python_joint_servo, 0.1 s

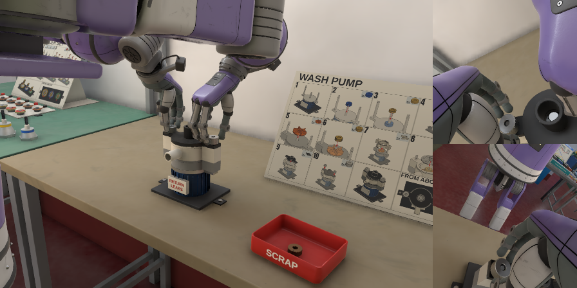R joints 93 11 -92 48 116 -104 -126, 469 -61 156, 0 0 -100, -96 28 0, 30, tips 15 24 125, 24 69 125, 6 70 125, -10 40 66. L joints 90 30 -94 111 41 -93 103, 469 63 156, 0 0 -100, -94 -35 0, 31, tips 15 -23 124, 24 -69 125, 7 -70 125, -10 -40 66. Torso joints 520. Base. Camera -167 -525 416, 77 55 -33, 59 -81 3
right.servo_j([1.629, 0.194, -1.614, 0.830, 2.031, -1.808, -2.195])
right.gripper.move(0.030)
right.move_thumb(0.015, 0.024, 0.125)
right.move_index(0.024, 0.069, 0.125)
right.move_middle(0.006, 0.070, 0.125)
right.move_ring(-0.010, 0.040, 0.066)
left.servo_j([1.569, 0.517, -1.632, 1.940, 0.712, -1.632, 1.800])
left.gripper.move(0.031)
left.move_thumb(0.015, -0.023, 0.124)
left.move_index(0.024, -0.069, 0.125)
left.move_middle(0.007, -0.070, 0.125)
left.move_ring(-0.010, -0.040, 0.066)
torso.move(0.520)
base.move(0.000, 0.000, 0.000)

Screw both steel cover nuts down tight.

right.servo_j([1.630, 0.196, -1.615, 0.834, 2.031, -1.807, -2.192])
right.gripper.move(0.021)
right.move_thumb(0.015, 0.029, 0.125)
right.move_index(0.024, 0.065, 0.125)
right.move_middle(0.006, 0.065, 0.125)
right.move_ring(-0.010, 0.040, 0.065)
left.servo_j([1.567, 0.518, -1.633, 1.941, 0.710, -1.631, 1.803])
left.gripper.move(0.023)
left.move_thumb(0.015, -0.028, 0.124)
left.move_index(0.024, -0.065, 0.125)
left.move_middle(0.007, -0.066, 0.125)
left.move_ring(-0.010, -0.041, 0.065)
